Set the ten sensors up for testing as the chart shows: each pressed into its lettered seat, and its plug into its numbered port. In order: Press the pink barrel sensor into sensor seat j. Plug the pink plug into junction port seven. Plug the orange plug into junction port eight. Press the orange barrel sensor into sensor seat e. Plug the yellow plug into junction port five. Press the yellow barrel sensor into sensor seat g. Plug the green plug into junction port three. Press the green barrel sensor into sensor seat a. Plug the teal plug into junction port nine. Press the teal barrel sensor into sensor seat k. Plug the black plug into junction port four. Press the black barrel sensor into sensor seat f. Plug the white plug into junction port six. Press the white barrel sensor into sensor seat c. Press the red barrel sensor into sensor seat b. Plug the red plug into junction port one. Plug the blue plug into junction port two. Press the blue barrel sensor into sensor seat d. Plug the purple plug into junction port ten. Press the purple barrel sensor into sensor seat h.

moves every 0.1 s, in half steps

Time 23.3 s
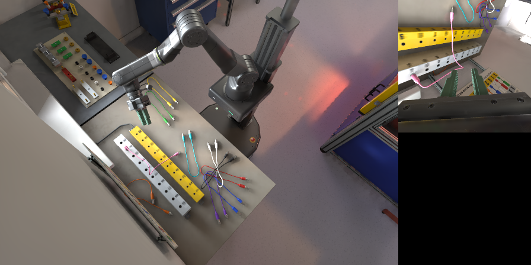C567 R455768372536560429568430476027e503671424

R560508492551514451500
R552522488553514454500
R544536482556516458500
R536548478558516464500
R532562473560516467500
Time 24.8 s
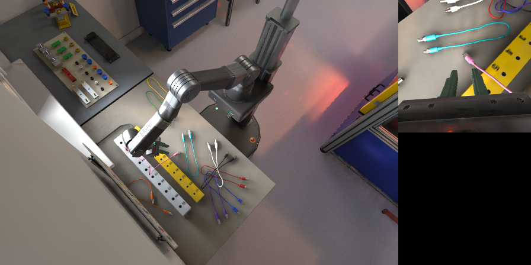C567 R475812356564577504506501400027e497701383

hold
R511500494498484507500
R520500490495464514500
R529498483492446519500
R531494481491438522500
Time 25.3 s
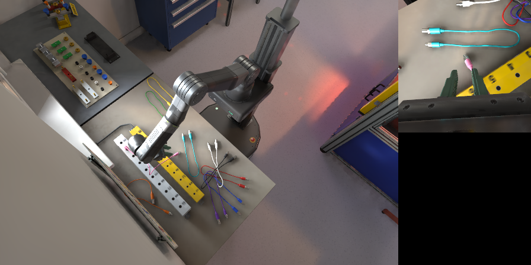C567 R479813354553583517534498406027e503698378

R525492481493442518500
R519494485495452514500
R510498493498472507500
hold
hold
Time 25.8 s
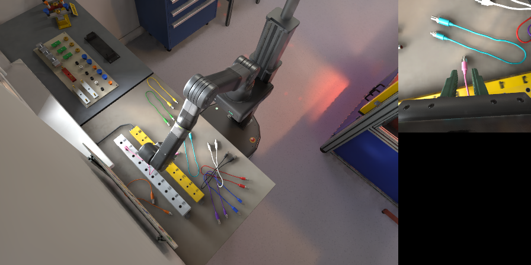C567 R483812351539587529559500420027e513694373

R501498502
hold
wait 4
R518524517500500503500
R535546529
R529550521
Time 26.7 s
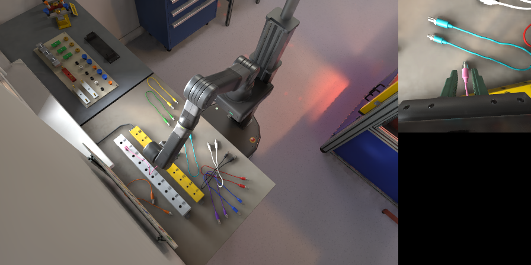C567 R486817354538588528559500419027e513695372

R510538507
R501526502
R500512503500500500474
R500504503
hold
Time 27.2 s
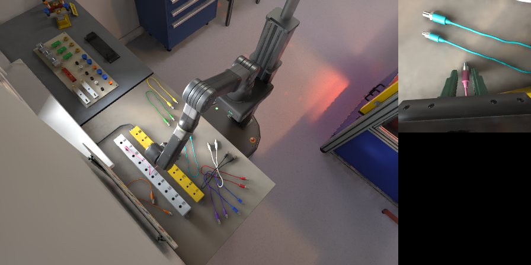C567 R487823355539588529559500419027e512698371

hold
hold
hold
R501496502
R501484502
R501468502
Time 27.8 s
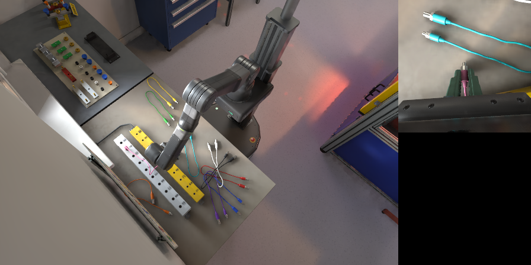C567 R487822355539588529559500419013e512697371

R501450502
R503440500
R503458500
R501484502
hold
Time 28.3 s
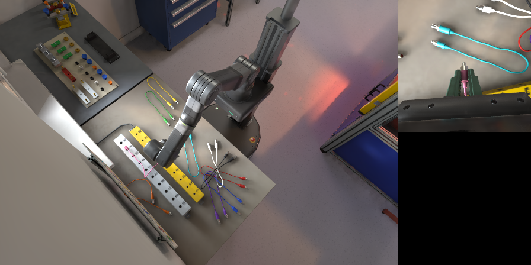C567 R487812355538588529559500419013e515691374

hold
R495474496484494499500
R489446488464490499500
R481416485448484502500
R476400485441480505500
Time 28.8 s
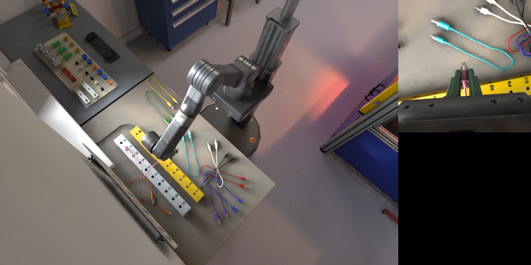C567 R485802352537592511565483426013e517681383

R472388486437478513500
R472384489436480518500
R471382495440480523500
R467384500443480531500
R456388505446480538500
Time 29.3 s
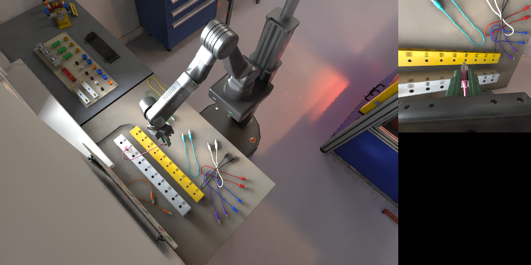C567 R477772350522591465582463457013e528661407

R447402510449482542500
R428452512457486540500
R417510510466488538500
R434570502477486533500
R463608498485486526500
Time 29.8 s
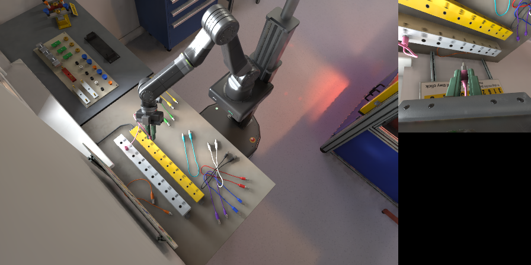C567 R459766352500577436597483480013e525659416

R486628498491486522500
R500632503497488520500
R506632508501490517500
R507626510502492513500
R506600508
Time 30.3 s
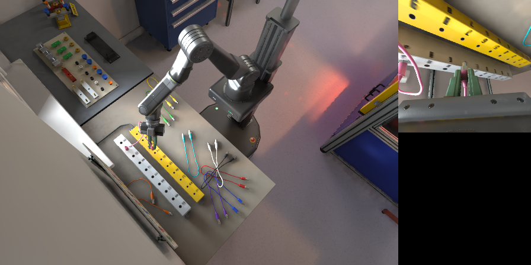C567 R457797352495574433599498490013e505675408

R505566504
R504530502
R504508502
hold
hold
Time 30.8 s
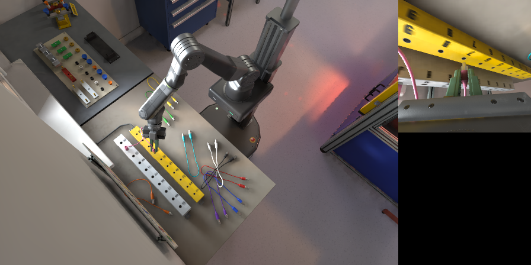C567 R458809353494574433600500491013e500680406

R503504500501500502500
R503510500
R503514500
R500512500
R500512500
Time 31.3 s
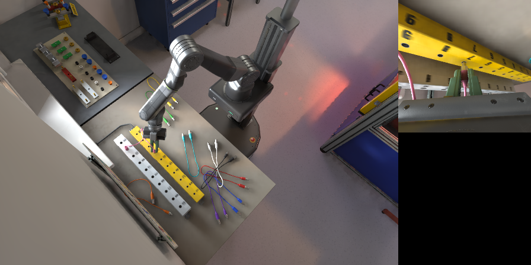C567 R458811353494575434600500491013e499682405

R502510499
R502508499
hold
R502504499
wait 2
R502510499
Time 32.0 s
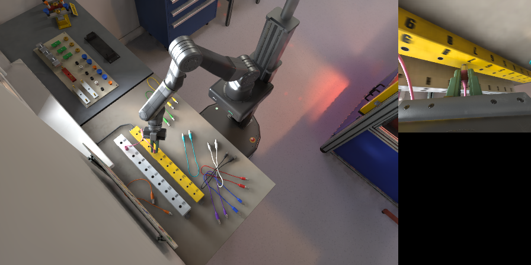C567 R458813353494574434600500491013e498683405

R502516499
R502518499
R502516499
hold
hold
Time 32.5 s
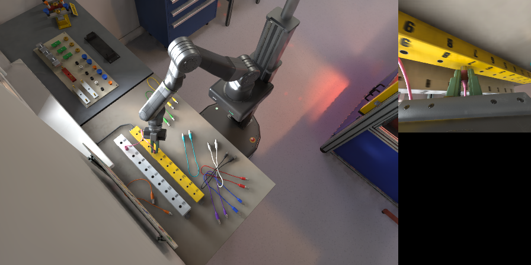C567 R458814353494574433600500491013e497684405

R502504499
R502498499
R502496499
hold
hold
R502496499498500501514
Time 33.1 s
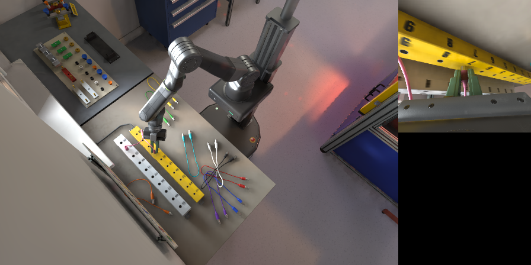C567 R458814353494575434600500491013e498684404

hold
hold
hold
hold
R502498503
R503484510
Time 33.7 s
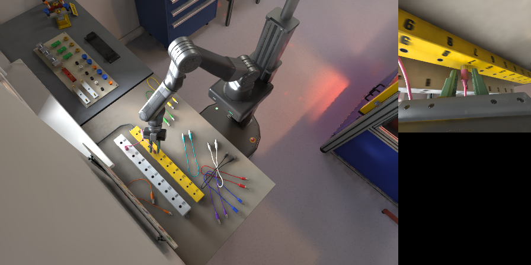C567 R458814353494575434600500491027e498683405

R503458528
R506426541499502498500
R507400545499504496500
R507394525500510490505
R509404488497520480500
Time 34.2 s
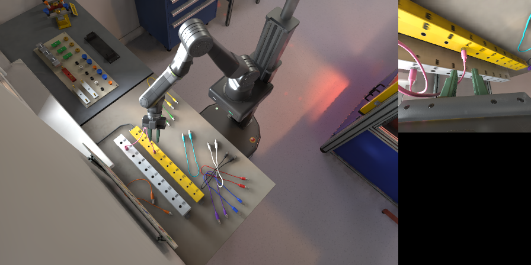C567 R458794362494574433599497487027e509669414

R510418457497526472500
R509424446496530468500
R512426443496532468500
R516426442496532468500
R518430441496532468500
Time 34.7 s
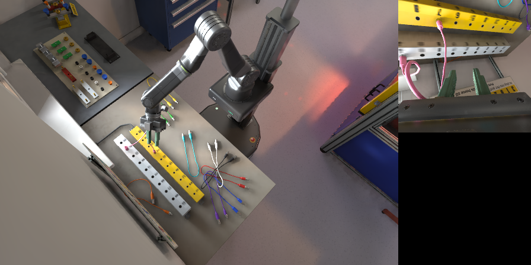C567 R461774348496574432587470462032e523661413

R518436441496532465500
R521446441498534464500
R522454443499534463500
R523464445501534462500
R522476446503536460500
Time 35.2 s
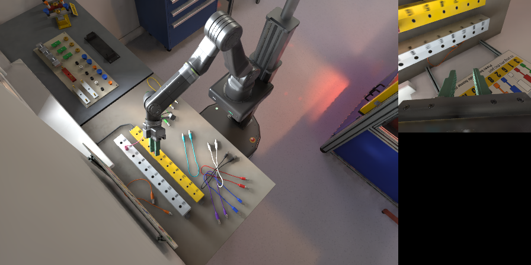C567 R466760333500574433557445439032e530659410

R520488444505536461500
R520498444507538460500
R520510444509538458500
R519522445511540459500
R519534445514542459500
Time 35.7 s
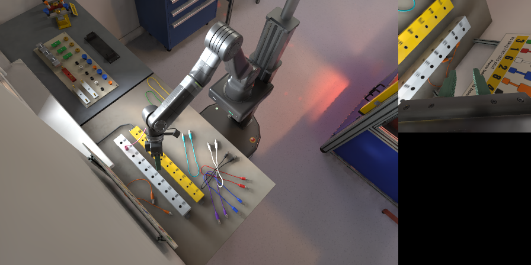C567 R471761317505578438510438422032e530663401

R520546444516542458500
R520556444517544459500
R519564443519544463500
R519572443521546464500
R518582438522548466500
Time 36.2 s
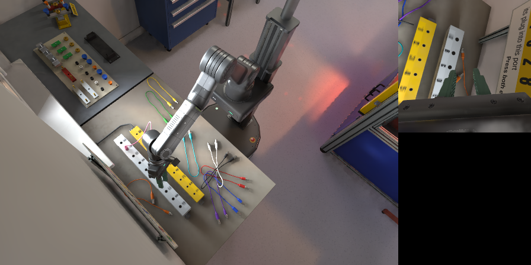C567 R475775304511584448463455419032e526674384

R509592436518542471500
R498602434514532479500
R485598444508522487500
R480582457
R482552476
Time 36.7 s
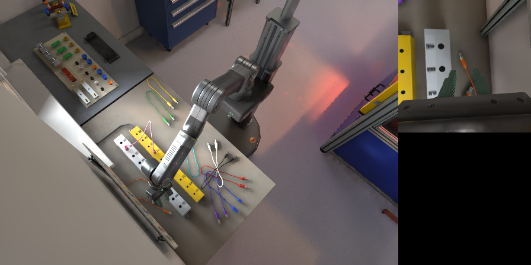C567 R475802286515588456432476430032e520696367

R491522492
hold
hold
R501496502500500500500
hold
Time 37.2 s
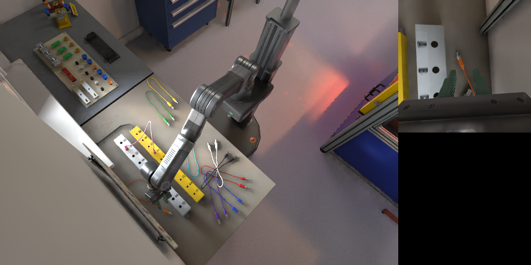C567 R473805285515588455433476430032e519699365

R501498502
R504510495503500498500
R511532482506500495500
R520550470508498491500
R523556467510498490500
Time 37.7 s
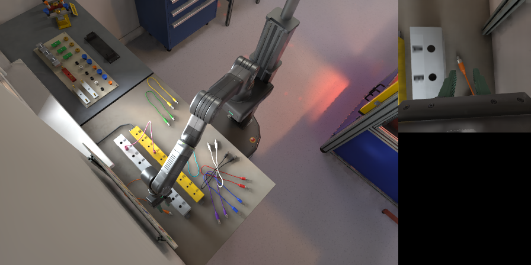C567 R476811281518589459432481429032e518705361

R517548477510500490500
R510536490512500489500
R504528502512500486500
R502528506512500486500
R502524506510500490500
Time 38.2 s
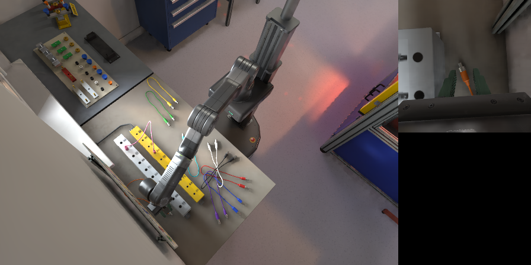C567 R478822278529591469431497428032e516720355

R502514503
R501504502502500499468
hold
hold
R501498502
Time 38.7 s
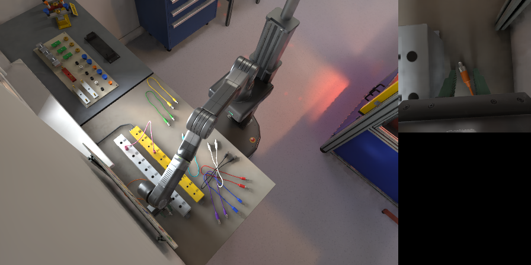C567 R478824278531591471431500428031e515723355

hold
hold
R501492502495500504500
R500478500492500509500
R497466500488500511500
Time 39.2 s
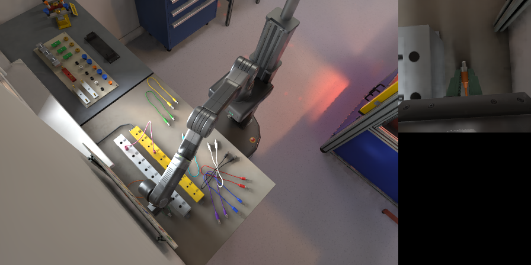C567 R478823278529591469431498428013e516720355

R497462500487500512500
R493460508487500512500
R487450522488500511500
R481444535488500511500
R479442539490500510500
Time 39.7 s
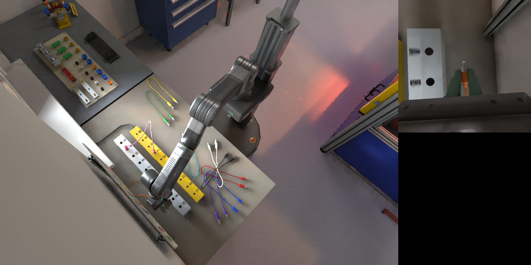C567 R475811281518589458432480429013e518705362

R485454529493500508500
hold
R498494504
R501500502
hold
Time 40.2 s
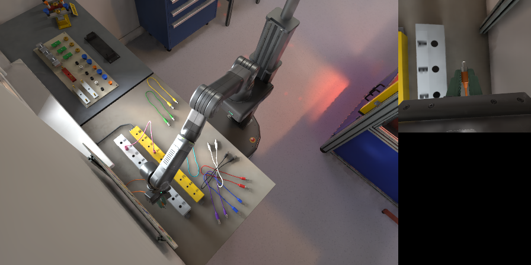C567 R473805285515588456433476430013e518699365

hold
R511470514
R520436530498500501500
R527402542495498504500
R529386548492494506500
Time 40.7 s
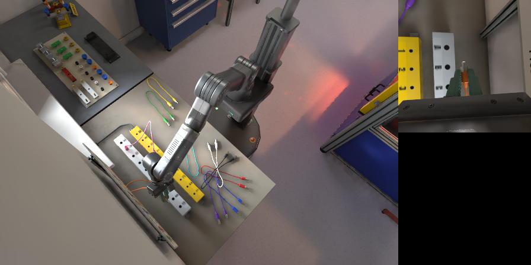C567 R477791291514587453434473430013e523688371

R518374544487486510500
R505368534484482515500
R495364524479478521500
R491362514477474525500
R486362505475470529500
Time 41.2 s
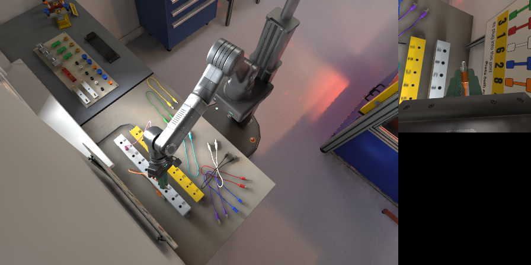C567 R477755298509580441455450426013e532667390

R485362496474470532500
R484360492474470535500
R487360492476470538500
R490360490477470540500
R493360490477472543500
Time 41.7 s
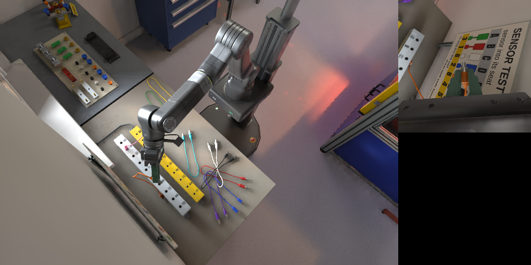C567 R474719295502567426498426433013e538659401

R495360496477472543500
R497360502478474544500
R498362514481474545500
R499364528482476546500
R499370548483478548500
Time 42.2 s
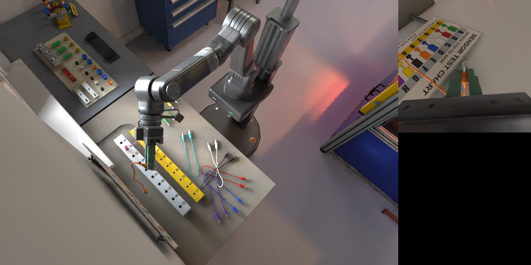C567 R473682299496552415544424452013e544654411

R500380566485482549500
R497394585489484548500
R496410601492488546500
R497432615495492544500
R501454627499494541500
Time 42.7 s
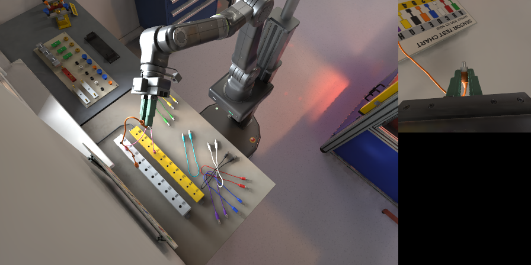C567 R472659324487542410577447464013e555648428

R505476632502498536500
R509494634506500531500
R514518630506502528500
R516538626508502527500
R519564614510500523500
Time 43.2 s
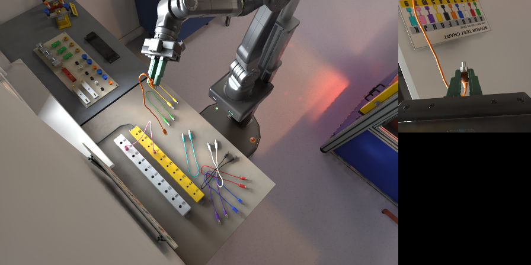C567 R475662359475540412588472463013e574645445

R521586600512500519500
R518606579510498513500
R514620562509496508500
R510628543508496504500
R509632531504496499500
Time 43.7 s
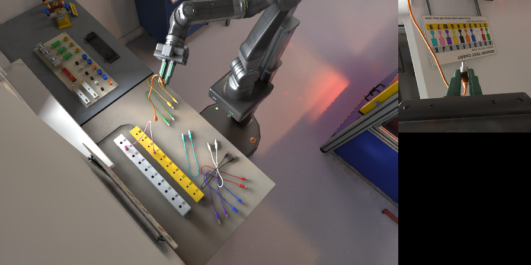C567 R479692376474543414592483463013e584646447

R509634521504494495500
R510636513502494493500
R509636506501496492500
R505634504501496492500
R496632498502494496500
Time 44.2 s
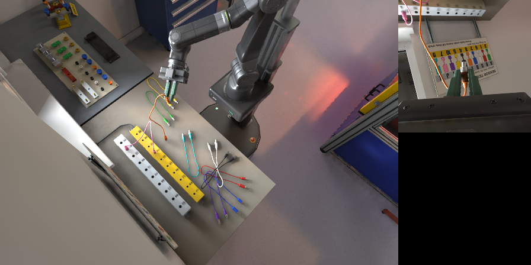C567 R480728379481546413592478468013e570645442

R481632492502492499500
R464626482501490504500
R446618476500490507500
R434610470501488512500
R429604466501486514500
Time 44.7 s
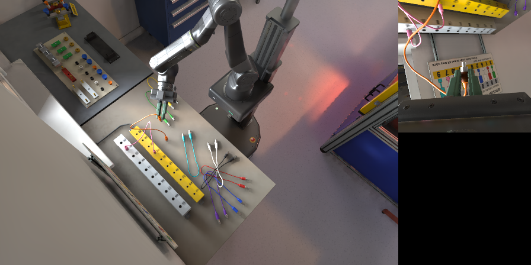C567 R467760373487545412596484477013e531653434

R429604463502486516500
R434606462501488517500
R441610465499488516500
R450616470501490514500
R463622475500492513500
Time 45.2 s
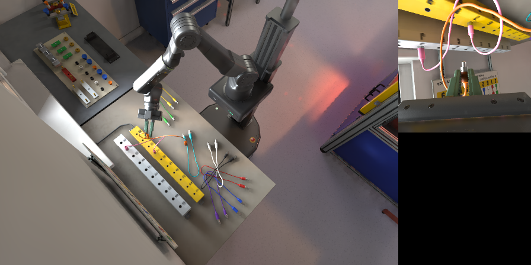C567 R451790364491544411599497489013e498676425

R477620483500494510500
R490596490
R500562497
R504530502
hold
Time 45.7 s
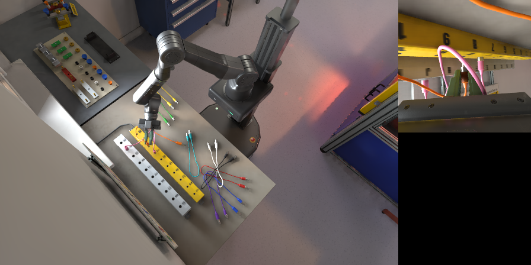C567 R449809362492543410600500491013e483693421

hold
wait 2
R502498499
hold
R503498498
hold
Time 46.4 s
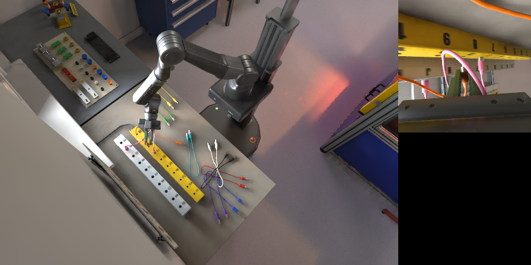C567 R449809362492544410600500491013e483693421

hold
hold
R503504500
R503510500501498502500
R501514502
R500512500
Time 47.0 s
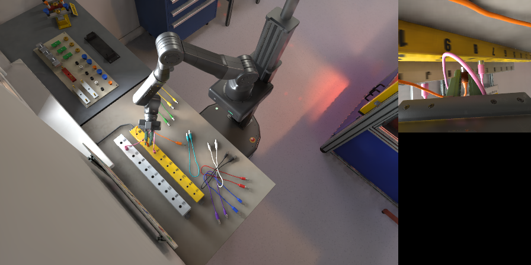C567 R449811362492544411600500491013e482695421

R502512499
R503510500
R502508499
hold
hold
R502508499
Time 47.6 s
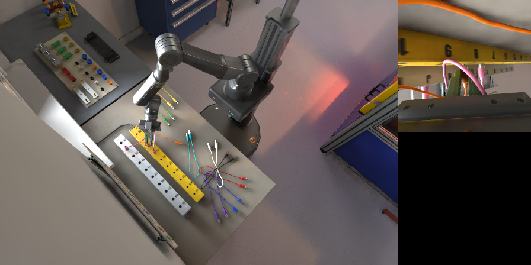C567 R449813362492544410600500492013e481697421

R502514499
R502518499
R502518499
hold
R502510499
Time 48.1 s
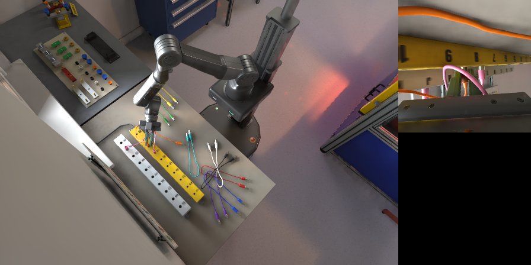C567 R449814362492542410600501492013e480699421

R502504499
R502496499
R502494499
hold
hold
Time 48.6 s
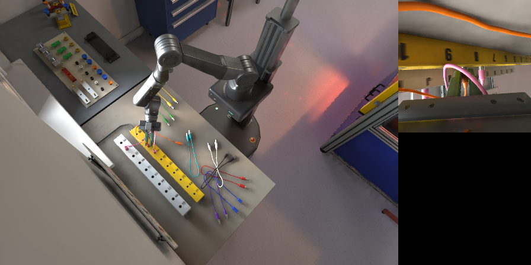C567 R449814362492545411600500492013e481697421

R502494499498500501515
hold
hold
hold
R504488515
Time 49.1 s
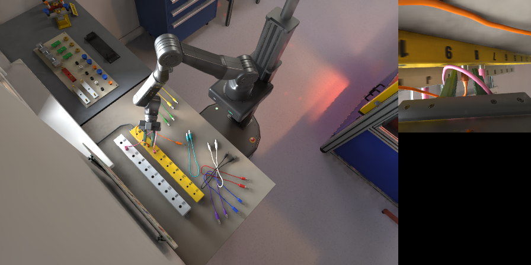C567 R449813362492544411600501492028e481697421

R505470539
R512444562499502496500
R520424573500502490500
R531420564502502476500
R544432542502504456500
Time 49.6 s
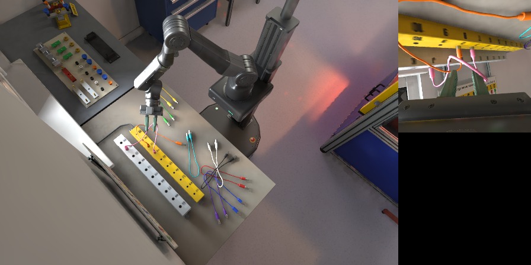C567 R453797378496545411599488489028e489684431

R554446522505508444500
R556454515508508438500
R558460514513508438500
R556466515516510438500
R555472513520512440500
